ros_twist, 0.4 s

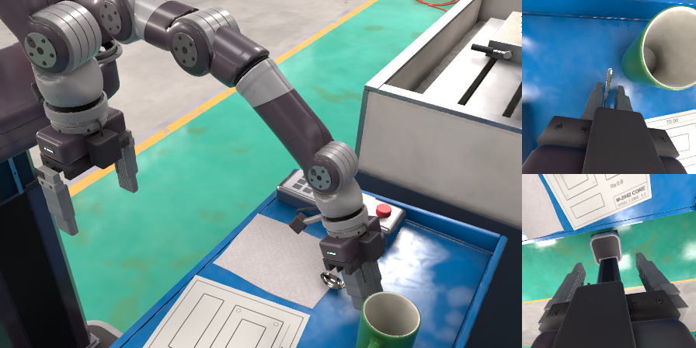R 403 -97 1199, 0 0 -100, 0 -100 0, 94. L 715 129 997, 42 -8 -90, -17 -99 1, 26. Camera 866 -413 1627, -44 67 -59, 83 55 1

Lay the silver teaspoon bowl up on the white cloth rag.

right_twist: {linear: {x: 0.000, y: 0.000, z: 0.000}, angular: {x: 0.00, y: 0.00, z: 0.00}}
right_gripper: {position: 0.094}
left_twist: {linear: {x: -0.001, y: 0.005, z: -0.015}, angular: {x: 0.00, y: 0.00, z: 0.02}}
left_gripper: {position: 0.026}
